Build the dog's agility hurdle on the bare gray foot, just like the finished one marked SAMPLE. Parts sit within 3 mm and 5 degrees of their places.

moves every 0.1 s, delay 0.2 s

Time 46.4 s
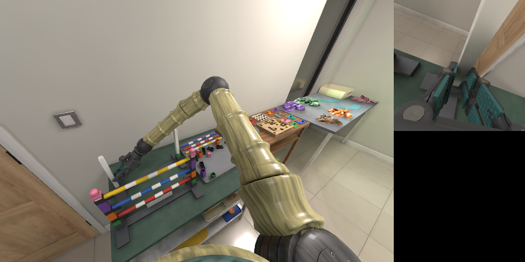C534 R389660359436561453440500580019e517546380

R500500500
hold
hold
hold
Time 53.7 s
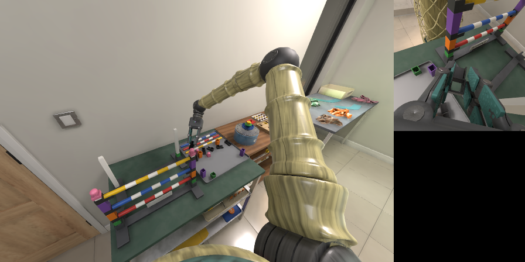C534 R491632406481571432404500527026e568521371

R477459504500519500500e509479484
R474461506500519500500
R471468510500518500500
R467474514500518500500
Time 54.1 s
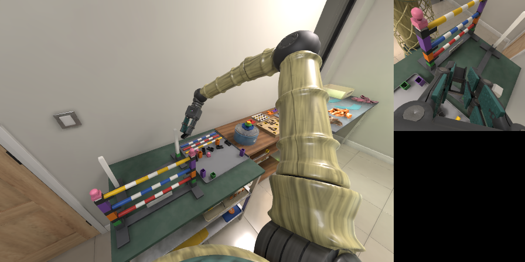C534 R481611408461571442417500556026e573511364

R467484515500517500500
R470493514500515501500
R480504509500510501500
R490510505500505500500
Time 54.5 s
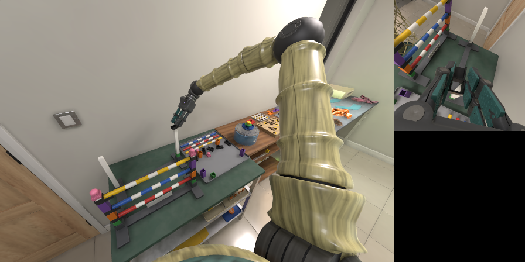C534 R469602413449571452432501573026e569505360

R496509502
hold
R500500499501500500500
hold
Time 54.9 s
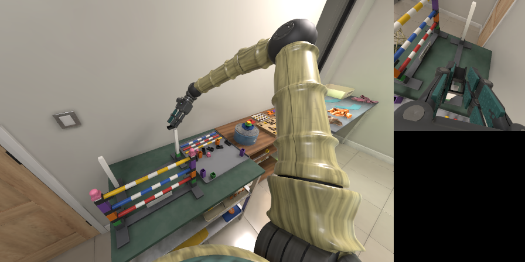C534 R463604416444571457440500580026e566505361

hold
R500506500
R500511500
R500511499
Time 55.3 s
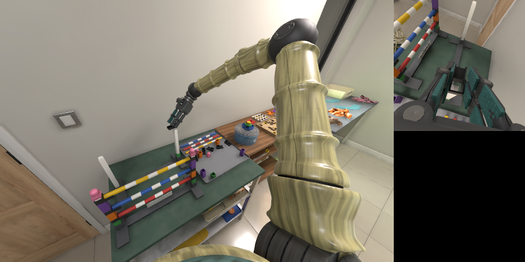C534 R463604416444571458440500580026e566505361

R500509499
R500507499
R500505500
R500503500
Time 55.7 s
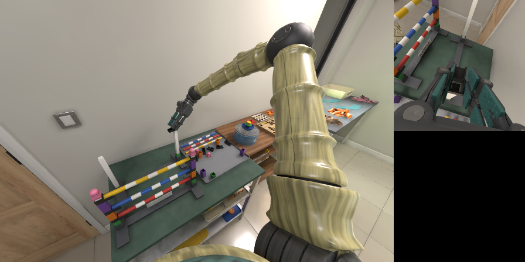C534 R463609415444571458440500580026e566507363

hold
hold
hold
hold
R499510499e502507504
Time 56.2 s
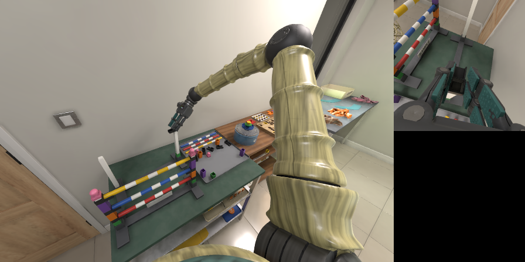C534 R463611416444571458440500580026e566508363

R499522499
R500534500
R500542501500501500500
R500547500
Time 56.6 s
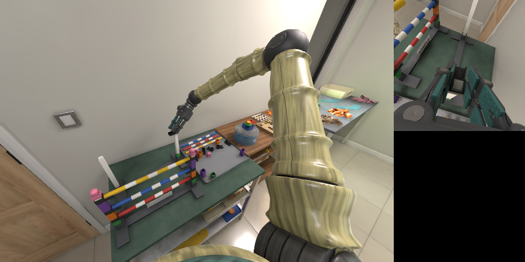C534 R463617415444571458440500580026e566510365

R500549499
R500550499
R500549500e495530516
R500542500e496528514
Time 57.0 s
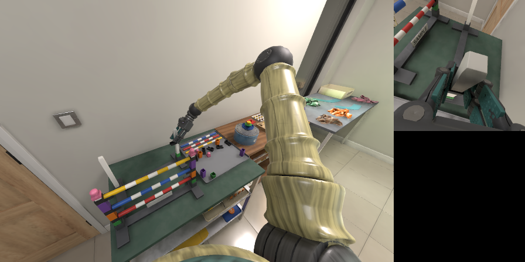C534 R463638415444571458440500580026e563521372

R500534499
R500524499
R500516499
R499507499
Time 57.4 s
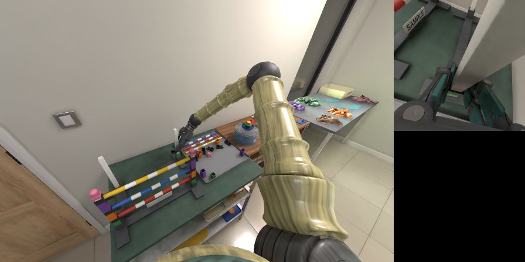C534 R463656415444571458440500580026e560533378

hold
R500500500
hold
R500500500500500500512
hold
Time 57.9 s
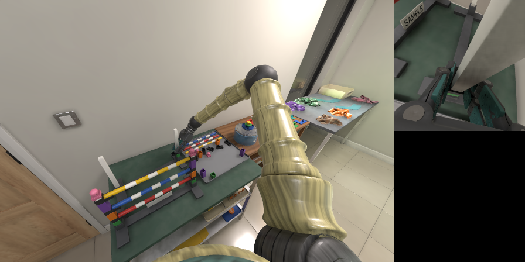C534 R463659416443571458440500580026e560535379

hold
R499499499
R500498500
R505492504
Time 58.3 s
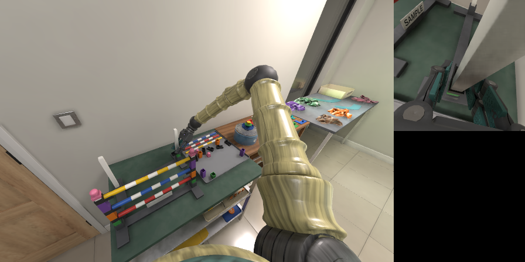C534 R463659416443571458440500580038e560536379

R512484509
R520475513
R527470515
R533479504
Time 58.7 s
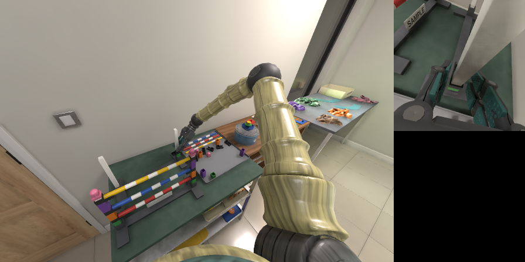C534 R467654418443571458440500580038e562534378

R538493489500500500503
R539507475e538496488
R538516467e538499488
R537519464e536500488
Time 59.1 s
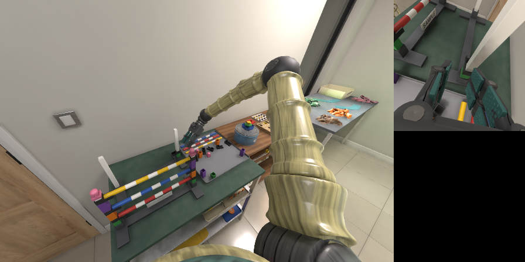C534 R483648418443571459441499581041e573528373

R538518464499501499500e537500486
R539516465
R540515465500500500500
R540513465500500500500
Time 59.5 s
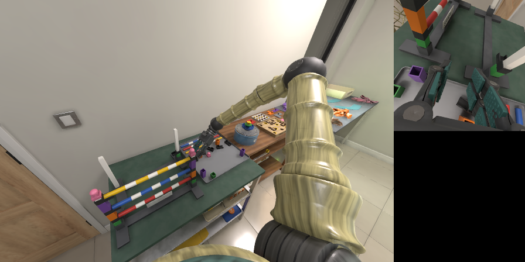C534 R500656403443571459442500581041e590528368

R540511465
R536511468e530501482
R530513473
R519515484
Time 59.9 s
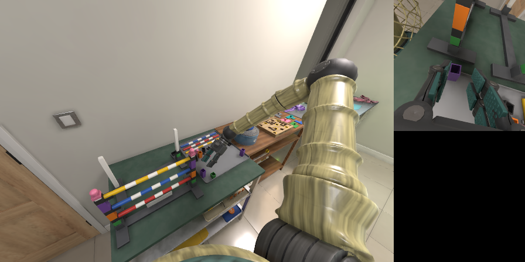C534 R517661388442571460442499582041e606528359

R509514493
R503509498
hold
hold
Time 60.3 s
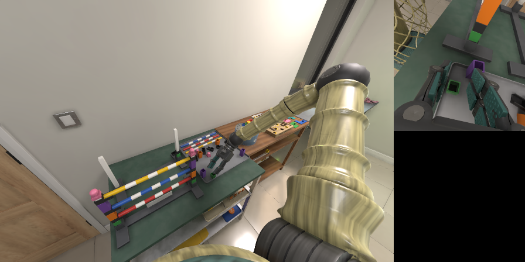C534 R525668381442571459442500582041e613531356

hold
hold
hold
R500505499500501500500
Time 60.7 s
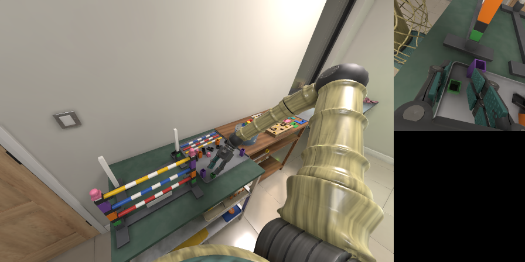C534 R525668382442571459442500581041e613531356

R499510499
R499513499
R500515500
R500512499
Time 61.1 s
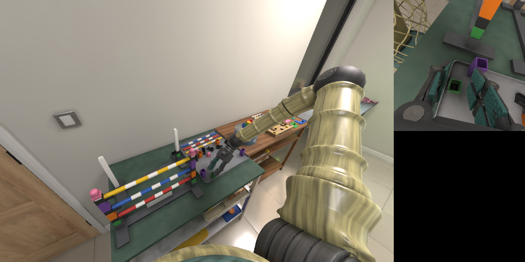C534 R525671382442571460443500582041e613533357

R500507499
R499503499
hold
R500500500
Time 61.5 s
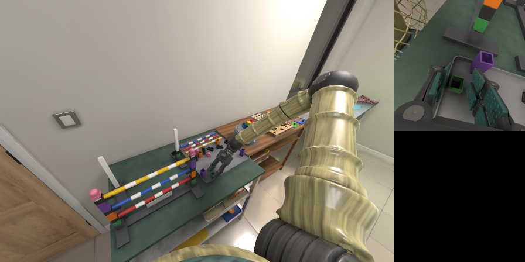C534 R525675381442571460443500582041e612537359

R500500500500500500480
hold
hold
hold
